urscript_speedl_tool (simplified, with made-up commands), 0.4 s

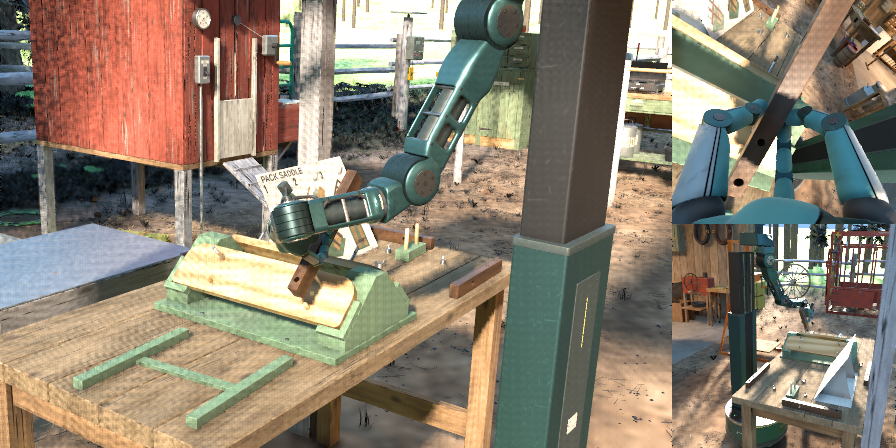R -11 436 1550, 48 43 76, 84 0 -54, 15, tips 0 -30 155, 8 4 148, -7 4 148. Base. Camera 641, 1 25 97, 100 -4 0

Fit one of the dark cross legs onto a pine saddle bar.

speedl(in_tool([-0.040, -0.015, 0.004, 0.00, 0.00, 0.00]), a=5)
rq_move(255)
set_thumb([0.000, 0.000, 0.000])
set_index([0.000, 0.000, 0.000])
set_middle([0.000, 0.000, -0.002])
set_base([0.000, 0.000, 0.000])
